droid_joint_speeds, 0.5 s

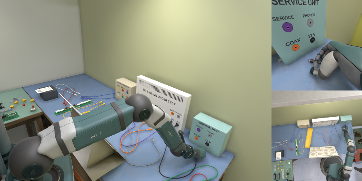R joints -3 69 77 -21 58, 805 75 -2, 44 54 -72, 77 -64 0, 3, tips 18 31 106, 19 54 107, 6 44 71. Torso joints 623. Base. Camera 157 -439 720, 39 81 -43, 91 -41 5

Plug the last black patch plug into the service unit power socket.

[0.00, 0.03, -0.01, -0.05, 0.05, 0.99, 0.000, 0.000, 0.000, 0.000, -0.002, 0.001, 0.000, 0.000, -0.002, 0.000, 0.000, 0.000, 0.000]
